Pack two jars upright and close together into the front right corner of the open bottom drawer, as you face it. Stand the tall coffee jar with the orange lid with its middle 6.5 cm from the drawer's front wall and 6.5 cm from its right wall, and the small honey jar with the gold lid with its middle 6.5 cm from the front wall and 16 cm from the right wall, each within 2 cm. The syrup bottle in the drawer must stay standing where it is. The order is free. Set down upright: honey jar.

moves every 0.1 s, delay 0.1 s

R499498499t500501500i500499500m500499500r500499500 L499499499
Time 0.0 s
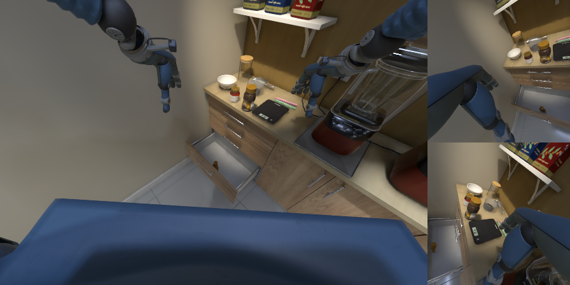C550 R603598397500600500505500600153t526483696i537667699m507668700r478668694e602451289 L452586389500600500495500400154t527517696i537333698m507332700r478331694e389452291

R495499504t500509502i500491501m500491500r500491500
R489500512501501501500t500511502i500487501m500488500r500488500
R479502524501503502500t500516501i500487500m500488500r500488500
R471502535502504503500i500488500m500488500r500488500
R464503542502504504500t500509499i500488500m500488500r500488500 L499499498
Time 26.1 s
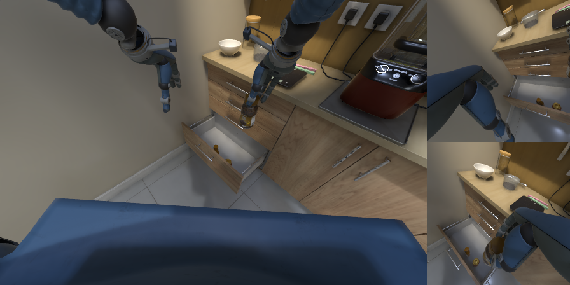C550 R542598392475597496539514591057t527534698i537617700m507616700r478611694e550449289 L452585389500600500495500400154t527517696i537333698m507332700r478331694e389452291

R502564496500497500500
R502564496501496500500
R502564496501496500500
R502564496501496500500
R502564497501496500500
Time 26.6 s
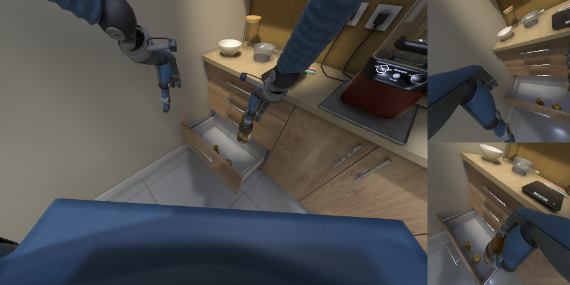C550 R542627391475597494533514593057t527534698i537617700m507616700r478611694e554464308 L452585389500600500495500400154t527517696i537333698m507332700r478331694e389452291

R503564497501497500500
R503565497501497500500
R502565496501497499500
R502565496501496499500t501525495e500560535
R501564497501496500500e502562532
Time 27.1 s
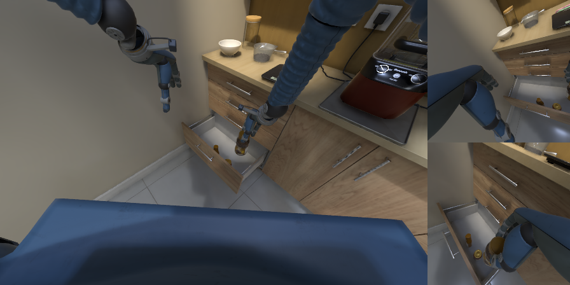C550 R543657390476597492527514595057t527534698i537617700m507616700r478611694e556487325 L452586389500600500495500400154t527517696i537333698m507332700r478331694e389452291

R502564497501496500500
R502564497501497500500
R502564497501497499500
R501564497
R500564497
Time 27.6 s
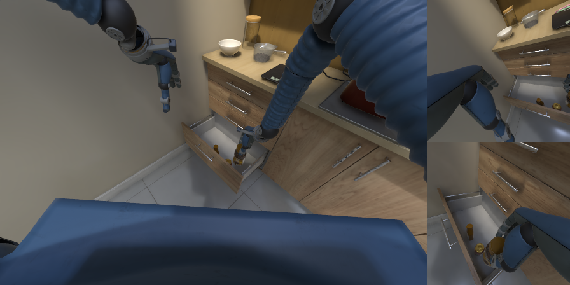C550 R543686389477597490521515596057t526534697i537617700m507616700r478611694e558513335 L452586389500600500495500400154t527517696i537333698m507332700r478331694e389452291

R499564497
R499563498502501500500
R499563498
R500560498
R500551498
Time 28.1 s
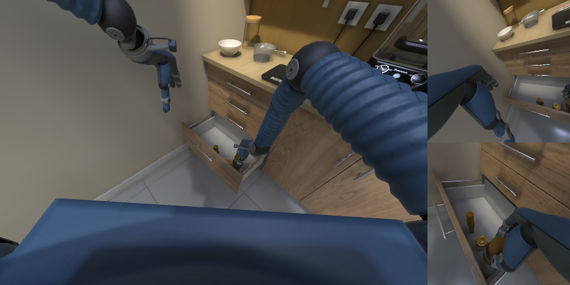C550 R542716388476597490521515596057t526534697i537617700m507616700r478611694e559542339 L452586389500600500495500400154t527517696i537333698m507332700r478331694e389452291

R500539498
R500527499
R500520499
R500516500
R500514499
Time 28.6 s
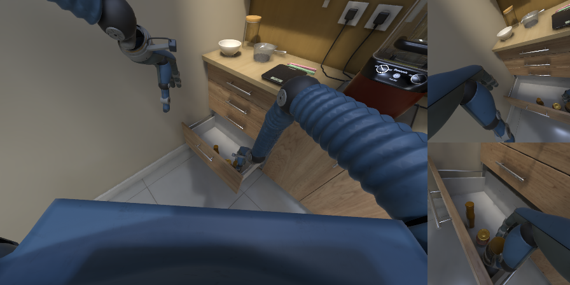C550 R542730388476597491522514597057t526534697i537617700m507616700r478611694e559557337 L452586389500600500495500400154t527517696i537333698m507332700r478331694e389452291

R500508499
hold
hold
hold
Rt502519497i500486498m501494499
R501498500t501506499i500495499m500498499
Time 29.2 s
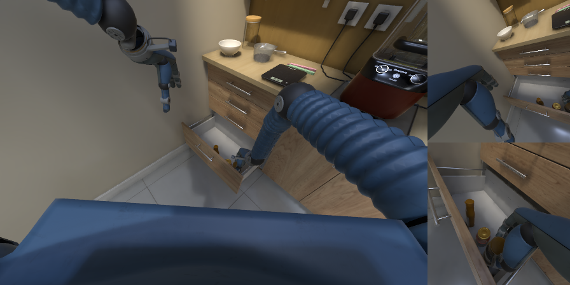C550 R542733388477597492522514597060t526532698i537618700m507616700r478611694e558559337 L452586389500600500495500400154t527517696i537333698m507332700r478331694e389452291

Rt500499500i500501500m500501500r500501500
Rt500498500i500502500m500502500r500503500
Rt500498500i500503500m500503500r500504500
Rt500497500i500504500m500504500r500505500
Rt500494500i500505500m500506500r500512500
R500497499m500505500
R500490499t500497500
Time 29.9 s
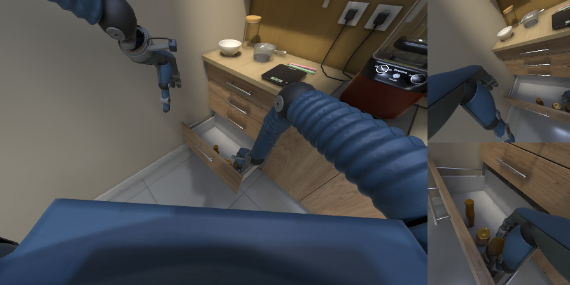C550 R542733388477597492522514597072t526525698i537624700m507623700r478623694e558559337 L452586389500600500495500400154t527517696i537333698m507332700r478331694e389452291

R500480499
R500469500t500501500e496474503
R500461500
R500457501
R500453502
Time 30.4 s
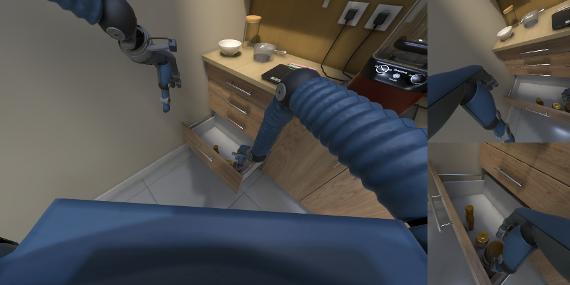C550 R542720388477597493522512597073t526525698i537624700m507624700r478625694e556547338 L452586389500600500495500400154t527517696i537333698m507332700r478331694e389452291

R500447503
R501440504t500496500i500504500m500504500r500504500
R504436501t500488500i500512500m500512500r500512500
R508435496t500480500i500520500m500520500r500520500
R510435489t500481500i499518500m500519500r500518500
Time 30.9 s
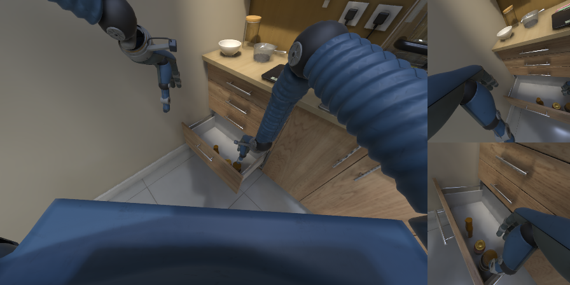C550 R544695389477597493523512597097t526514698i538637700m507637700r478638694e557522337 L452586389500600500495500400154t527517696i537333698m507332700r478331694e389452291

R512436485
R512438483
R512441484
R510451486
R507463490
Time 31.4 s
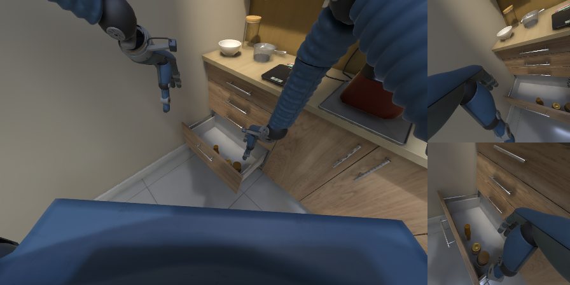C550 R549669383477597494523512597120t526502698i537647700m507648700r478648694e562496330 L452586389500600500495500400154t527517696i537333698m507332700r478331694e389452291

R504479493
hold
hold
hold
hold
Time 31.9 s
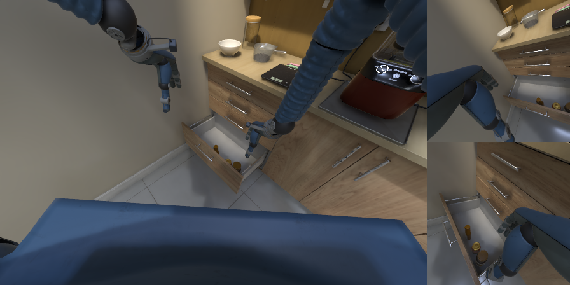C550 R550664381477597492522513597120t526502698i537647700m507648700r478648694e565491328 L452586389500600500495500400154t527517696i537333698m507332700r478331694e389452291

hold
hold
hold
hold
hold
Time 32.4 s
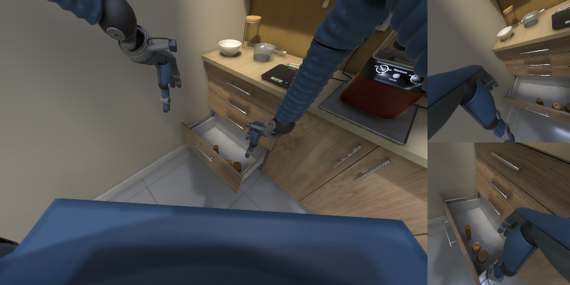C550 R550664381477597492522514597120t526502698i537647700m507648700r478648694e565491328 L452586389500600500495500400154t527517696i537333698m507332700r478331694e389452291

hold
hold
hold
hold
hold
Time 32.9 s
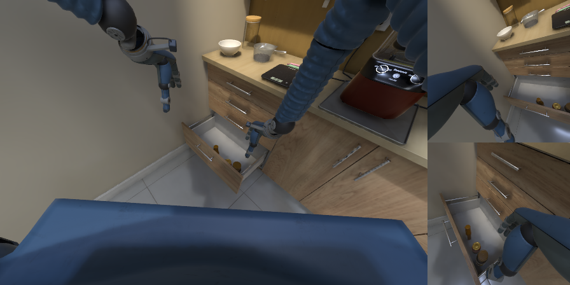C550 R550664381477597492522514597120t526502698i537647700m507648700r478648694e565491328 L452586389500600500495500400154t527517696i537333698m507332700r478331694e389452291

done
